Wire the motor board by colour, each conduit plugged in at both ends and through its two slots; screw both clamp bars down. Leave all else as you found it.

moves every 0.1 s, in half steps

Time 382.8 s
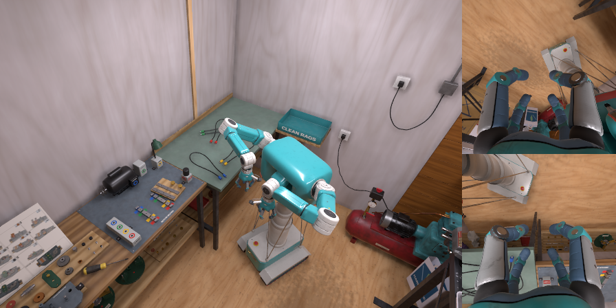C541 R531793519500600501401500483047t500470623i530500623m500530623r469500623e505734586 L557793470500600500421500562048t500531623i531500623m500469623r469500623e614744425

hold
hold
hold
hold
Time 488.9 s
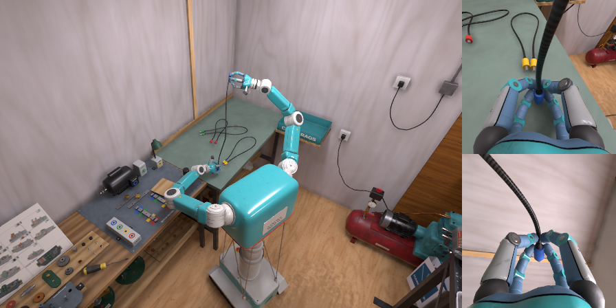C541 R506672623402488517519412544014t500490622i511500622m500517624r482500624e609728604 L489828599562544565573437473014t500510621i510500621m500482624r482500624e428797497

R526464503489500485500 L485442474499498502500
R533466507484502482500 L479438466496498502500
R542476509481502479500 L472432458
R550492508479504475500 L467430452497500503500
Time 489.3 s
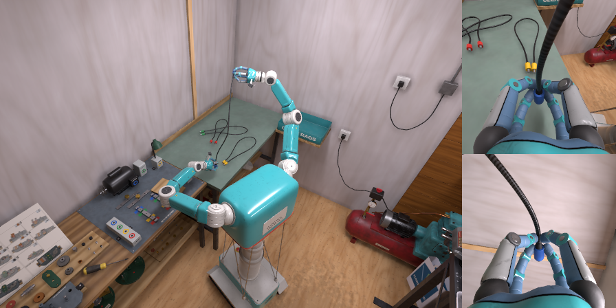C541 R513666625402503519507417555014t500490622i511500622m500517624r482500624e605722600 L484814591561546565574437475014t500510621i510500621m500482624r482500624e422786491

R560518503476506472500 L461426444496498505500
R567542501473506470500 L459426437495498503500
R575556508471510466500 L454426433496500502500
R577562515470512464500e535498490 L448430428497500503500
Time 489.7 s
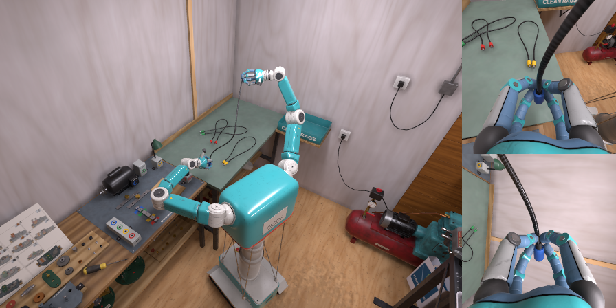C541 R526673626405526520494427568014t500490622i511500622m500517624r482500624e610720598 L476800580559549565576439478014t500510621i510500621m500482624r482500624e416776477

R580572523470516462500 L445432420496498505500e480458415
R585582529469518459500 L444434417495498503500e489456413
R589592540469520459500 L444438417495500503500
R584604547471524460500 L442444417495500503500
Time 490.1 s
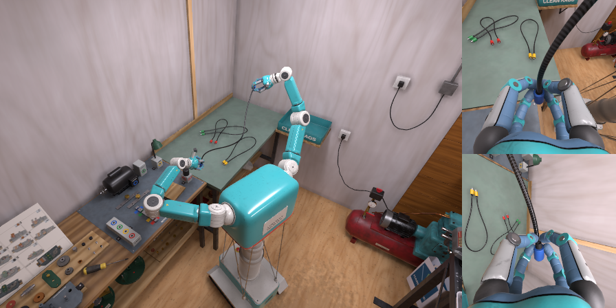C541 R547694634423560521485451586014t500490622i511500622m500517624r482500624e617722597 L462785560556553564578440481014t500510621i510500621m500482624r482500624e413767457

R567632530472526458500 L440450416496498502500
R544658503475526458500 L443456416497498503500
R522670477479528459500e566552503 L443462418497500503500
R502668457482528462500e551540498 L445468423496500502500
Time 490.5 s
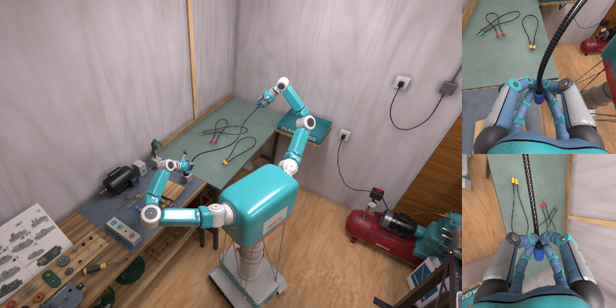C541 R558728636451584521493472596014t500490622i511500622m500517624r482500624e630733600 L449775542554556563580442483014t500510621i510500621m500482624r482500624e415763438

R485654446484526466500e526528503 L449476426496500502500
R477642444486526467500e504514508 L453480432496498502500
R472620446490522471500 L458486441496498502500
R473594451494518476500 L466492450
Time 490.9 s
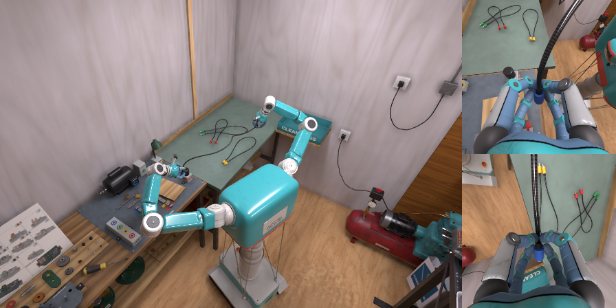C541 R554760624477595520506481598014t500490622i511500622m500517624r482500624e632737601 L438771527552558562581443486014t500510621i510500621m500482624r482500624e420759424

R484554469496512486500 L480496471499500502500
R495516488 L493496489
R501500498
hold
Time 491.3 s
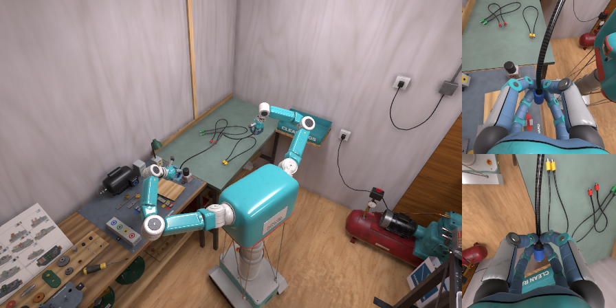C541 R552767620484597519510482598014t500490622i511500622m500517624r482500624e629737603 L436771523552559562581443486014t500510621i510500621m500482624r482500624e422758421

hold
hold
hold
hold
